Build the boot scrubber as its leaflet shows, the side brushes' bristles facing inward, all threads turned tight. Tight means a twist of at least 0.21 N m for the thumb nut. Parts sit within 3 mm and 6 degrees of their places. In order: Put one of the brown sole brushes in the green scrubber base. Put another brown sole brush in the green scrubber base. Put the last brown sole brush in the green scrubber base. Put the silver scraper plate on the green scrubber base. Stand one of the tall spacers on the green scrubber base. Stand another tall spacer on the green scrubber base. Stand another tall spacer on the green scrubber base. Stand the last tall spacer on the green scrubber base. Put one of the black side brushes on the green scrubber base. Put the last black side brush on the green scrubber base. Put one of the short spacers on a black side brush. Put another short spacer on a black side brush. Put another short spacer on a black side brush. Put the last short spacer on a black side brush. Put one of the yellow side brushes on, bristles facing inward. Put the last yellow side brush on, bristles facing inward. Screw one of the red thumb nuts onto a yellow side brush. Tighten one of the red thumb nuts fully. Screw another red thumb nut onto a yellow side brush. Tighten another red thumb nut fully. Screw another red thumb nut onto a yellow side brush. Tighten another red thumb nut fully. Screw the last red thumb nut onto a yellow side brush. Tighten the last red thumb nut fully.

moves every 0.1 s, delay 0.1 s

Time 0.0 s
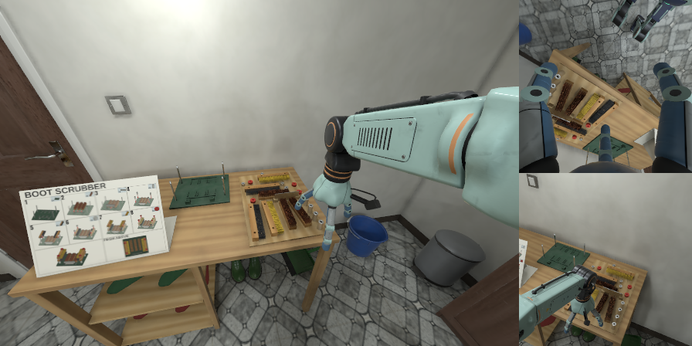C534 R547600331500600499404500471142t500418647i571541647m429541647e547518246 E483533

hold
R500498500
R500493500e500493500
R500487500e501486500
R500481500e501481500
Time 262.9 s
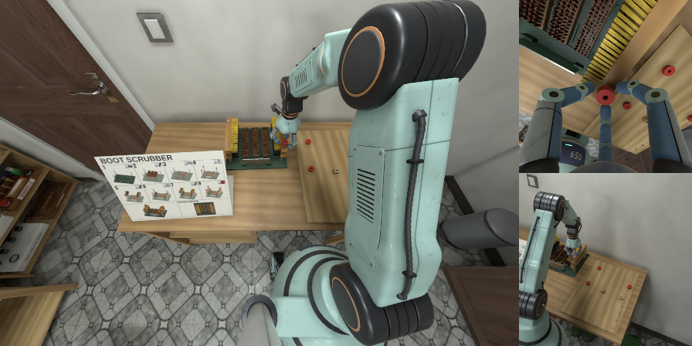C563 R529653363501600499598499520038t500473647i523513646m477514647e542533298 E500562

R500500500500441501500
R500500500500442500500
R500500500500441499500
R500500500500440500500
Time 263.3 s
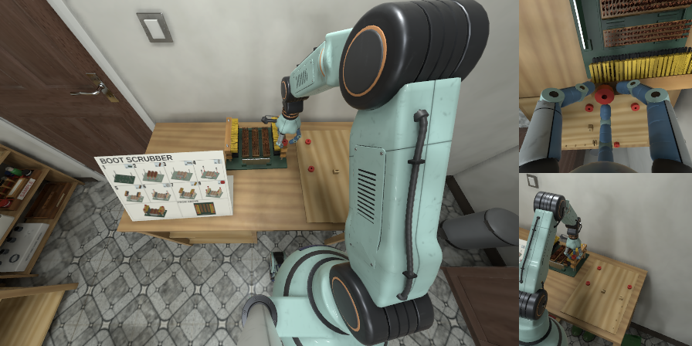C563 R529652363500600500546500589038t500473647i523513646m477514647e542533298 E500562

R500500500499440500500
R500500500500441500500
R500500500500441500500
R500499500500441500500
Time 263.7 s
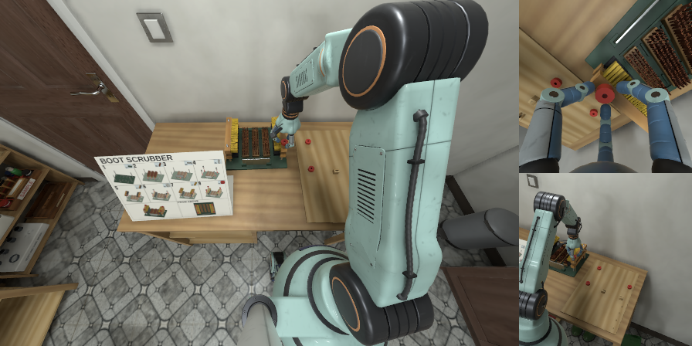C563 R529652363500600500459500591038t500473647i523513646m477514647e542533298 E500562

R500500500500441500500
R500500500500442500500
R500500500500441500500
R500500500500442500500
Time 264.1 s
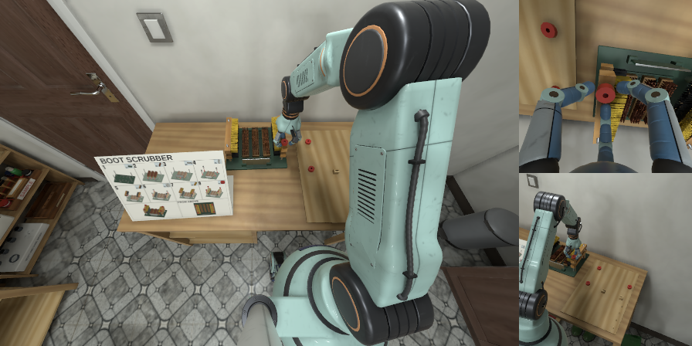C563 R529652363500600500403500524038t500473647i523513646m477514647e543533298 E500562

R501500500501441499500
R501500500501441499500
R500500499500442500500
R500500500500441500500
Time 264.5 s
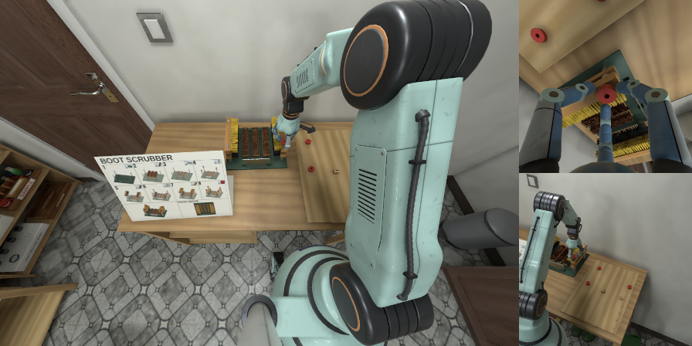C563 R529652363500600500420500440038t500473647i523513646m477514647e543533298 E500562

R500500500500441500500
R500500500500455500500t500505500i497498500m504497500
R500500500500477500500
Rt500505500i497498500m504497500
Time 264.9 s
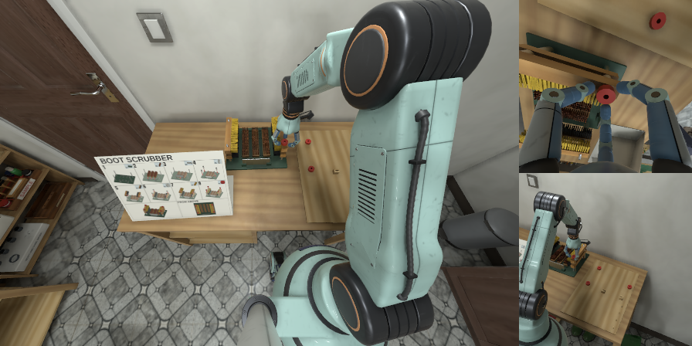C563 R529652363500600500490499401036t500475647i523513646m477513647e543533298 E500562

Rt500505500i497498500m504498500
Rt500505500i497498500m502499500
Rt500501500i496498501m500500499
Rt500502499i499500500m503498499
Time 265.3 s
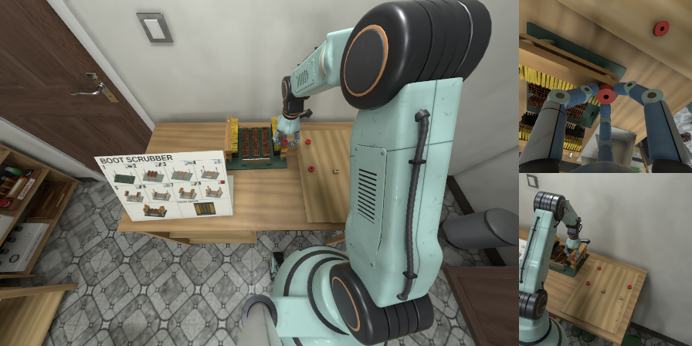C563 R529652363500600500495500400027t500480647i519511647m480511647e543533298 E500562

Rt500505498i495497498m508496497
R500500500500514500500t500505498i496498498m507496498
R500500500500537500500i496498498
R500500500500553500500m505496498
R500500500500559500500
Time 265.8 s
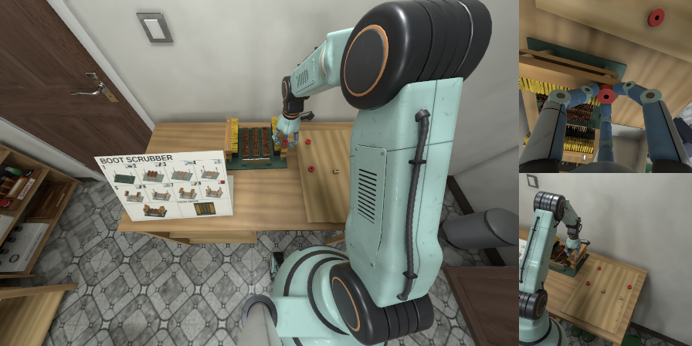C563 R529652363500600500469500405025t500481647i519510647m482511647e543533298 E500562

R500500500500560500500t500505498i494498497m505495497
R500500500500559500500i493498497m506494497
R500500500500559501500
R499500500500558501500
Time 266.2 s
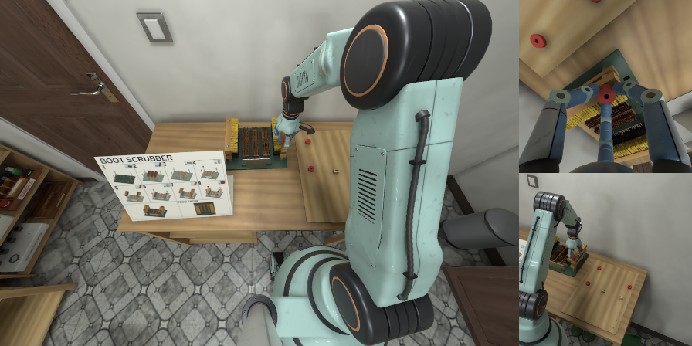C563 R529652363500600500406500465025t500481647i519510646m482511646e543533298 E500562

R499500501500559500500
R499500501500558500500m505495497
R500500501500559501500
R500500501500559501500
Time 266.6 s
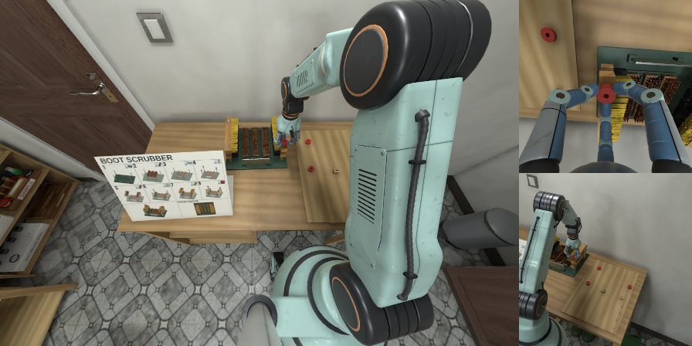C563 R529652363500600500414500551025t500480647i519510646m483510646e542533298 E500562

R500500501500560501500
R500500501500559500500t500506497m504495498
R500500501500559500500
R500500501500559501500
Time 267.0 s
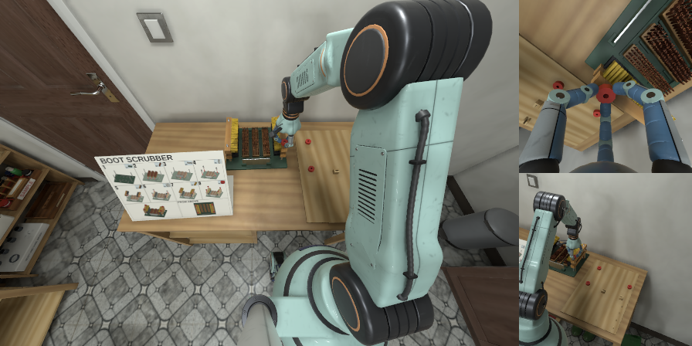C563 R529652363500600500486500599025t500480647i519510646m483510646e543533298 E500562

R500500501500559501500
R500500501500558500500
R500500501500559500500
R500500501500559500500
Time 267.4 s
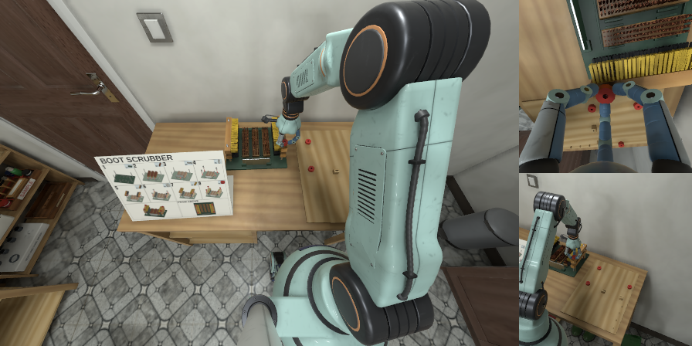C563 R529653363500600499569500573025t500480646i518510646m482510646e542533298 E500562

R501500501500559500500
R501500501500559500500
R501500501500558500500
R501500501500559500500
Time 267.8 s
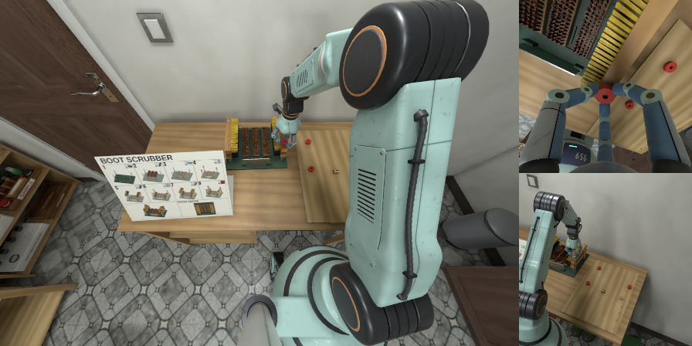C563 R529653363500600499600500492025t500480646i518510646m481509647e543533298 E500562

R500500500501559500500
R500500500501559500500
R501500500500545500500
R501500500500521500500t500507498i496497498m506495497
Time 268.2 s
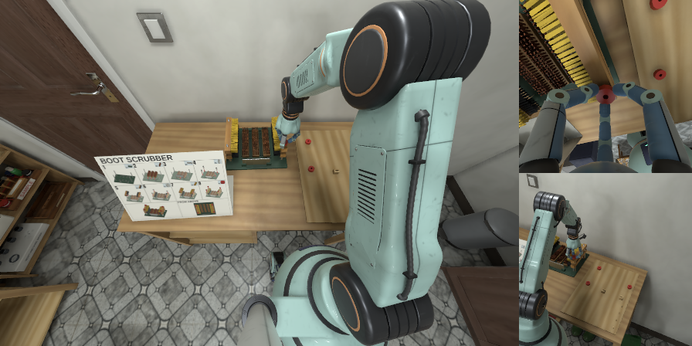C563 R529653363500600500555500417025t500480646i518511646m481510647e543533298 E500562

R500500500500506500500
hold
hold
Rt500503499i497498499m503497499
Rt500499500i499500500m500499500
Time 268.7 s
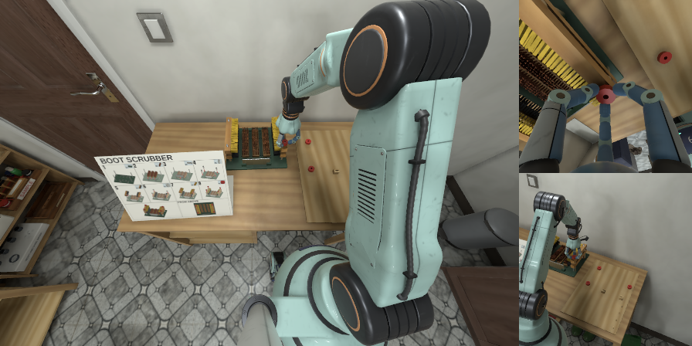C563 R529653363500600500538500408026t500480647i518511646m481510647e543533298 E500562

Rt500498500i502501500m498501500
Rt500496500i504502500m496502500
Rt500494500i505503500m495503500
Ri503502501m497502500
hold
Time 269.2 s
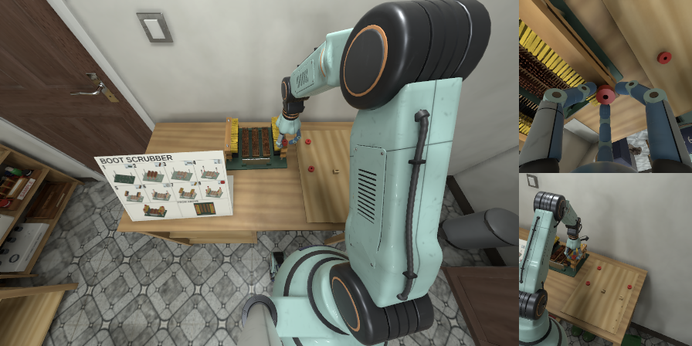C563 R529653363500600500538500408036t500475647i522513646m477512647e543533298 E500562

hold
R500500500500487500500
R500500500500463500500
R500500500500447500500
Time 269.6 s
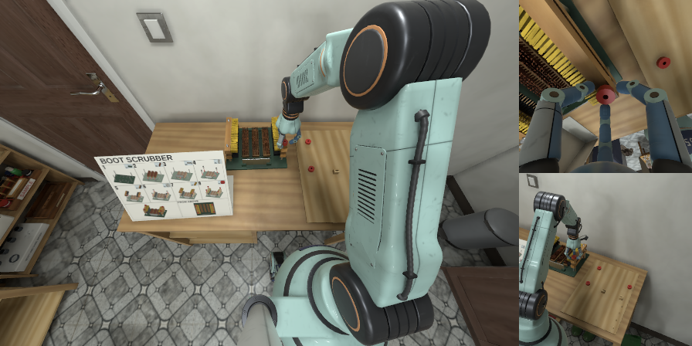C563 R529653363500600500552500415038t500473647i523513647m476513647e543533298 E500562

R500500500500441500500
R500500500500442500500
R500500500500440500500
R500500500500441500500
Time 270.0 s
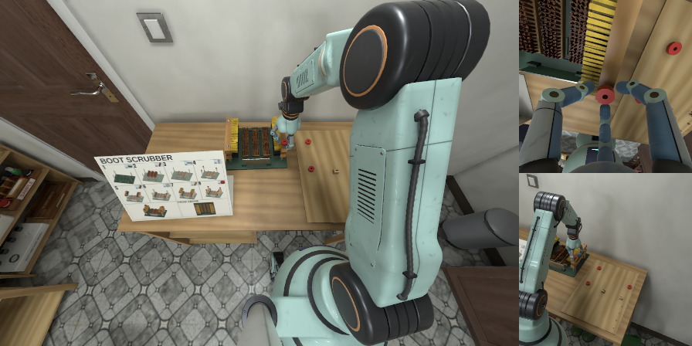C563 R529653363500600500599500486038t500473647i523513647m476513647e543533298 E500562

R500500500500441500500
R500500500501441500500
R500500500501441500500
R500500500500441499500
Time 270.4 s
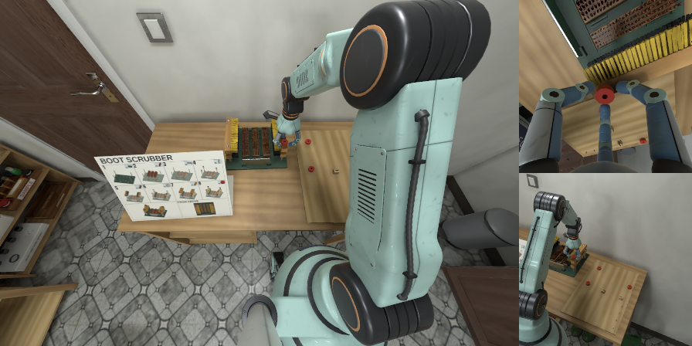C563 R529653363500600500572500570038t500473647i523513647m476513647e543533298 E500562

R500500501500442499500
R500500501500442500500
R500500500500441500500
R500500500500440500500
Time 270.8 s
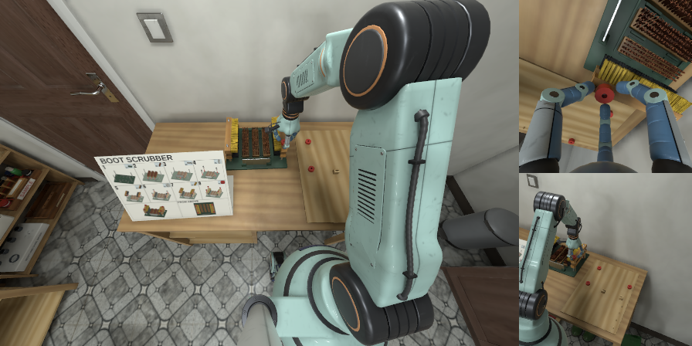C563 R529653363500600500491500600038t500473647i523513647m476513647e543533298 E500562

R500500500500441499500
R500500500500441499500
R500500500500441500500
R500500500500442500500
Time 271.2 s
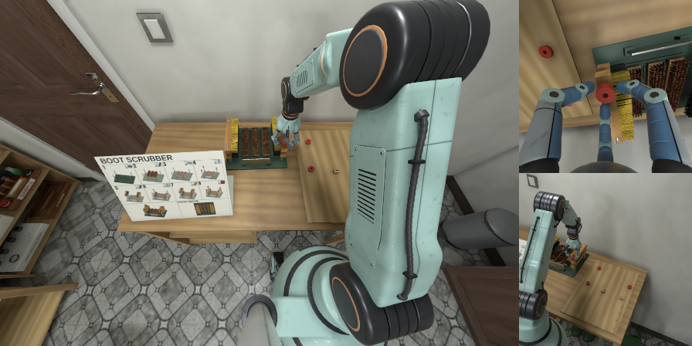C563 R529653363500600500416500554038t500473647i523513647m476513647e543533298 E500562

R500500500500442499500
R500500500500441499500
R500500500500442500500
R500500500500442500500
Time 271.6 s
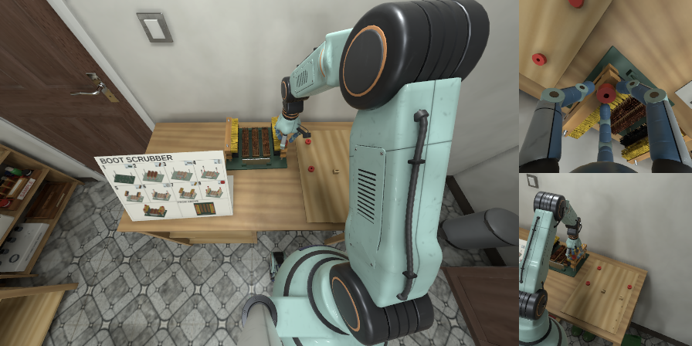C563 R529653363500600500405500469038t500473647i523513647m476513647e543533298 E500562

R500500500500441500500
R500500500500441500500
R500500500501440500500
R500500499501454500500t500506500i495497500m505498500
